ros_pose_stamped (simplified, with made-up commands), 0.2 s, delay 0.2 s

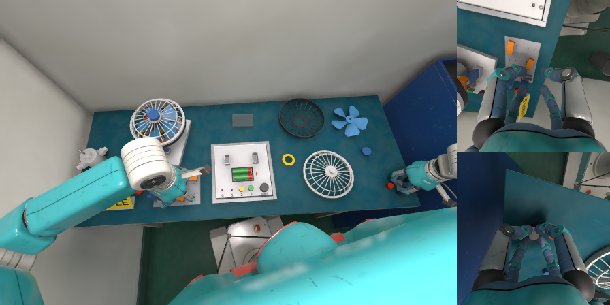R 170 -477 17, 0 1 -100, 69 72 0, 10, tips 0 -11 121, 12 0 122, 0 12 122, -12 0 122. L 319 195 151, 0 0 -100, -74 -67 0, 35, tips 0 24 123, 24 0 124, 0 -24 123, -24 0 124. Base. Camera 168 91 694, 37 -9 -93, -29 -96 -2
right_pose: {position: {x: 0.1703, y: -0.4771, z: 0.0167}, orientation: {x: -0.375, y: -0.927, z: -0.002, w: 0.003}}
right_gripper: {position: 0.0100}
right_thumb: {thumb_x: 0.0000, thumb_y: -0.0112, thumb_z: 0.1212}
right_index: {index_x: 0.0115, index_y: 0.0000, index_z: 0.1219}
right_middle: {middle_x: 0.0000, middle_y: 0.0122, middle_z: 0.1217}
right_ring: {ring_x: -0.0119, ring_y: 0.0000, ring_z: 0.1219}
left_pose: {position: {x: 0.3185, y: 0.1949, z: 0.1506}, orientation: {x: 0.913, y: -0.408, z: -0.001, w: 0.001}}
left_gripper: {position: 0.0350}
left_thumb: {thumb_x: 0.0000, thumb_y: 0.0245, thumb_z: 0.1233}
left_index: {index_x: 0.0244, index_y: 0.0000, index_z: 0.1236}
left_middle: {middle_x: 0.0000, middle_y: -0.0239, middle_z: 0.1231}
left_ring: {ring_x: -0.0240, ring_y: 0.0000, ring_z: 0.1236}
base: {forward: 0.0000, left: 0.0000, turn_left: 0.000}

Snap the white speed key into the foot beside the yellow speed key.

right_pose: {position: {x: 0.1707, y: -0.4771, z: 0.0225}, orientation: {x: -0.375, y: -0.927, z: -0.002, w: 0.003}}
right_gripper: {position: 0.0000}
right_thumb: {thumb_x: 0.0000, thumb_y: 0.0151, thumb_z: 0.0999}
right_index: {index_x: -0.0260, index_y: 0.0000, index_z: 0.0855}
right_middle: {middle_x: 0.0000, middle_y: -0.0246, middle_z: 0.0871}
right_ring: {ring_x: 0.0257, ring_y: 0.0000, ring_z: 0.0863}
left_gripper: {position: 0.0352}
left_thumb: {thumb_x: 0.0000, thumb_y: 0.0245, thumb_z: 0.1241}
left_index: {index_x: 0.0240, index_y: 0.0000, index_z: 0.1235}
left_middle: {middle_x: 0.0000, middle_y: -0.0240, middle_z: 0.1230}
left_ring: {ring_x: -0.0239, ring_y: 0.0000, ring_z: 0.1236}
